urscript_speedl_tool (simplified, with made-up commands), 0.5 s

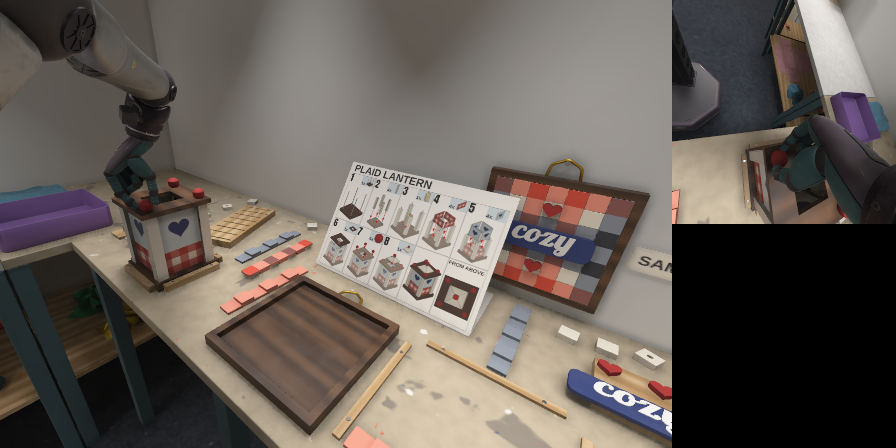R -398 252 631, 26 96 5, -95 27 -19, 11, tips 14 28 124, 15 63 125, 7 44 65, -10 41 58, -21 40 53. Base. Camera 466, 2 41 91, 100 -4 0

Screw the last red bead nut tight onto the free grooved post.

speedl(in_tool([-0.002, -0.001, 0.001, 0.00, 0.55, 2.02]), a=5)
rq_move(255)
set_thumb([0.002, 0.004, -0.002])
set_index([0.001, -0.006, -0.002])
set_middle([0.000, 0.002, -0.001])
set_ring([-0.001, 0.003, -0.002])
set_little([0.000, 0.000, 0.000])
set_base([0.000, 0.000, 0.000])
